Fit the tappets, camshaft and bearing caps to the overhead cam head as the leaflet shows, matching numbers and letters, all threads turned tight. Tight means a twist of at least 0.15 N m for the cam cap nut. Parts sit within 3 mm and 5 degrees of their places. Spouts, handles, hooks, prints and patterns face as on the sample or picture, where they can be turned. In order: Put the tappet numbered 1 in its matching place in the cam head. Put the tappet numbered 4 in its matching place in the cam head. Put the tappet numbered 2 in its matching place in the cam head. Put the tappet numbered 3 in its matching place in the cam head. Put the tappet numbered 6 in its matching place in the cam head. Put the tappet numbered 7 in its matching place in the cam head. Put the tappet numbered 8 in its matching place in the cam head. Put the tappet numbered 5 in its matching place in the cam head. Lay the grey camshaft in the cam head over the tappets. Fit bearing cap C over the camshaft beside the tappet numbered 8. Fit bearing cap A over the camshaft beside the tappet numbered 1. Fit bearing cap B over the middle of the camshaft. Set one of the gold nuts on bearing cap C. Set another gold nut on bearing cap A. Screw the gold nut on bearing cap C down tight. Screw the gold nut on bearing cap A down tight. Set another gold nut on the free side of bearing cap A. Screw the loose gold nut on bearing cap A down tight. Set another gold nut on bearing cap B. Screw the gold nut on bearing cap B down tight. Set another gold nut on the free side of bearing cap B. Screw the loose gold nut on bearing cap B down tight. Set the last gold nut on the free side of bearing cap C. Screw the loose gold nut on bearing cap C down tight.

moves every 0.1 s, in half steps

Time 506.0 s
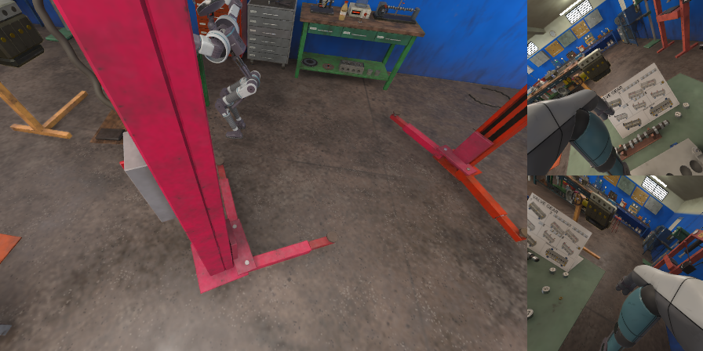C553 R314700961500600501401500516119t521486652i530630654m506630655e436704968 L274688823500600500599500486119t521514652i530370654m506370654e305669710

R499520492e503504500
R498520489
R499518487
R498524486500500497500e502508501
R498526486e504506501
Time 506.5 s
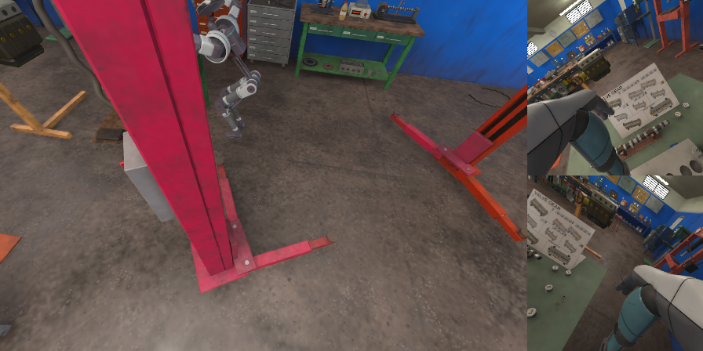C553 R313706958501600501401501516119t521486652i530630654m506630655e437708969 L274688823500600500599500486119t521514652i530370654m506370654e305669710

R497524483500498500500e502512501
R494526481e499516502
R492524480500498500500e496514502
R493526475e492516504
R493528473498498499500
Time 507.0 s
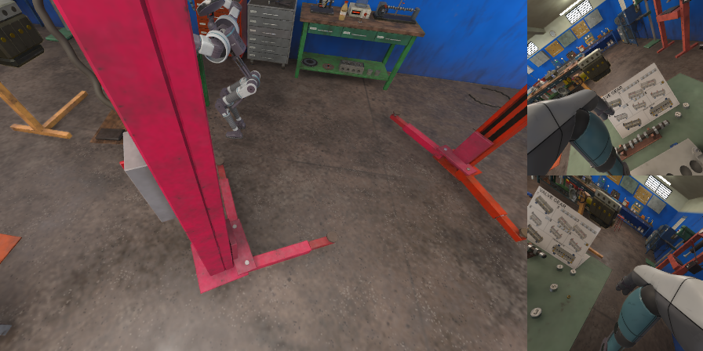C553 R312713952501600501401501515119t521486652i530630654m506630655e436711969 L274688823500600500599500486119t521514652i530370654m506370654e305669710

R491526471500496500500
R489526470500496500500
R489524467500496500500e482530502
R489524467500496500500e483524503
R488522465500496500500e484514501 Le502498501
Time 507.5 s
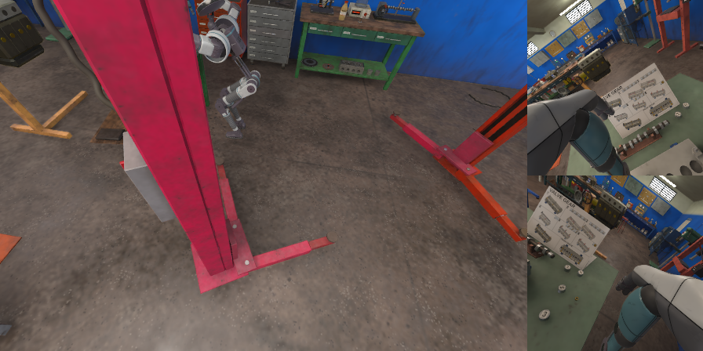C553 R309720944501600501401501511119t521486652i530630654m506630655e433715969 L274688823500600500599500486119t521514652i530370654m506370654e305669710

R490522463500496500500e486512502
R489520457502494501500e483510503
R487520456503494500500e482506502 Le502498497
R489520460501494498500e485504504
R490518456502494501500e482504502
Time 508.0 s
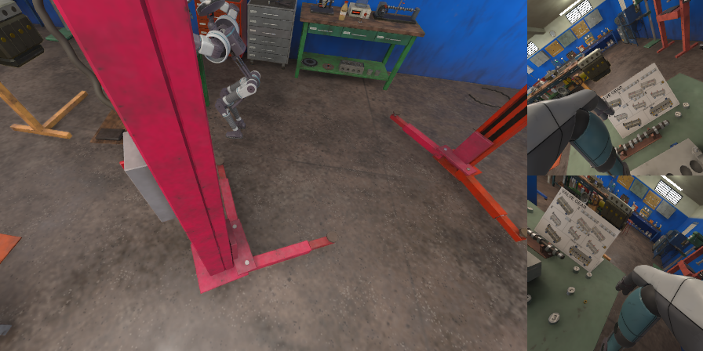C553 R307725934501600502400501506119t521486652i530630654m506630655e429718970 L274688823500600500599500486119t521514652i530370654m506370654e305669710

R490516459502494501500e482502502
R491516461503494500500e483502503
R492514463503494500500e482500502
R494514464502494501500e486500500
R496512465502494501500e489498502
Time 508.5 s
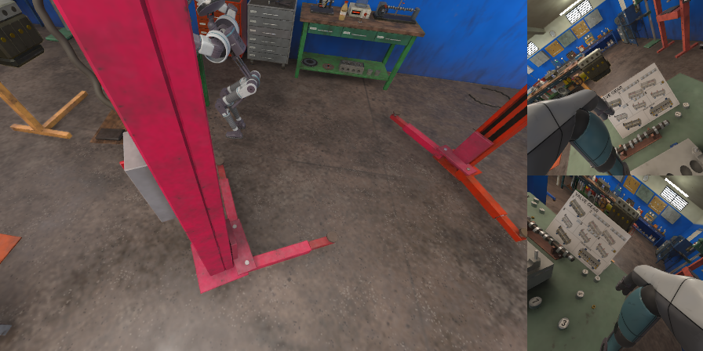C553 R304729924500600505400500501119t521486652i530630654m506630655e424718970 L274688823500600500599500486119t521514652i530370654m506370654e306669710

R494510467502496501500e483496500
R496508468502496501500e486498500
R497508470503496500500e484496501
R497508473503496500500e487492501
R497506476502496501500
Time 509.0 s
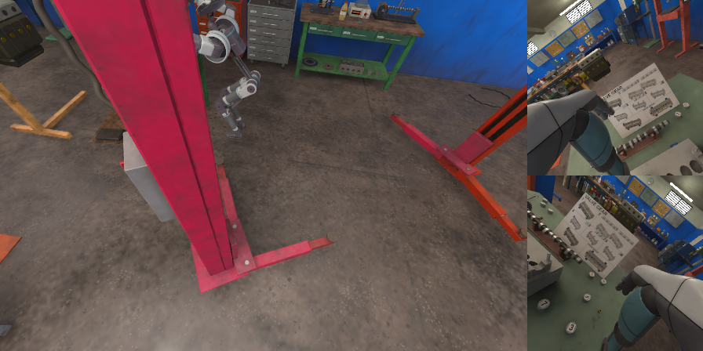C553 R303732916500600507400500497119t521486652i530630654m506630655e420717970 L274688823500600500599500486119t521514652i530370654m506370654e306669710

R499506477502496501500
R500506480502496501500
R498506482503496500500e493494503
R499504484
R499502487500498500500
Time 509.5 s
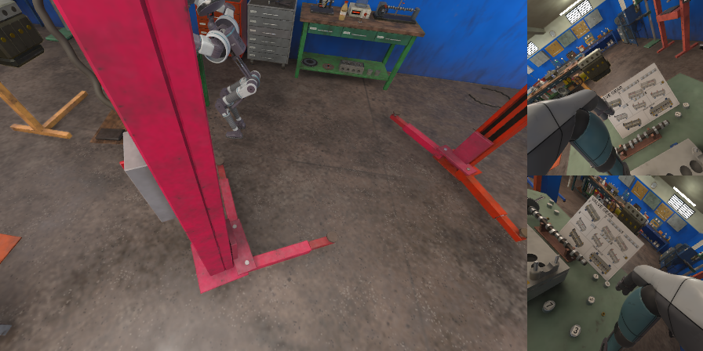C553 R303733911500600509400500494119t521486652i530630654m506630655e418716970 L274688823500600500599500486119t521514652i530370654m506370654e306669710

R500504490500498500500
hold
R500500497
hold
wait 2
Li499500500m500502500
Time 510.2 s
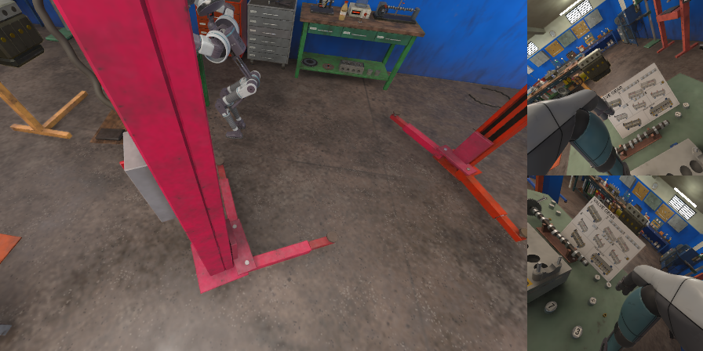C553 R303733910499600509400500494119t521486652i530630654m506630655e417717970 L274688823500600500599500486119t521514652i530370654m506370654e306669710

Li497500500m500524498
Li494500500m500553482
Li493500499m502566454
Lm503548449
Lm502522463
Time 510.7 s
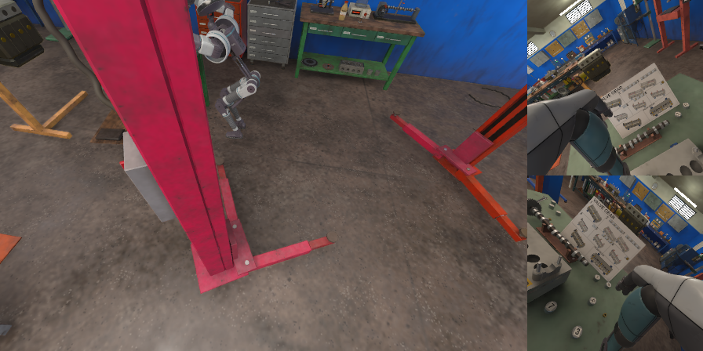C553 R303733910499600509400500494119t521486652i530630654m506630655e417717970 L274688823500600500599500486087t522514652i522373654m507440613e306669710

Lm501506485
Lm500502492
Lm500500494
Ri499500500m500498500
Ri497500500m500476498
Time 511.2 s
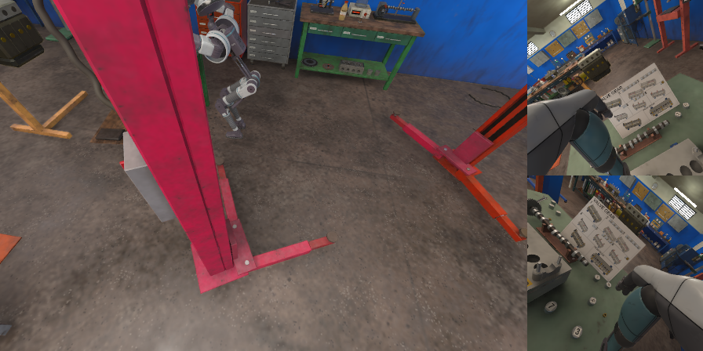C553 R303733910499600509400500494119t521486652i530630654m506630654e417717970 L274688823500600500599500486083t522514652i522374654m508445593e306669710

Ri494500500m500446482
Ri493500499m502433454
Rm503452448
Rm502479463
hold
